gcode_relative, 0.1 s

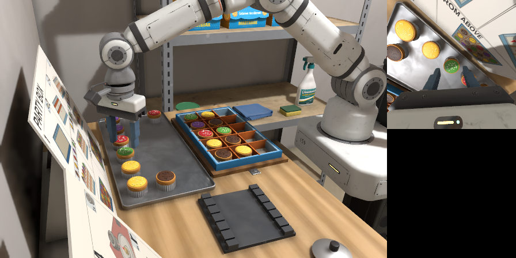R 728 -2 846, 0 0 -100, 78 -63 0, 53. Base. Camera 760 723 1250, -25 -85 -46, -96 27 2

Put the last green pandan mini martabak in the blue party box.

G91 G1 X0.0 Y-0.1 Z-8.1
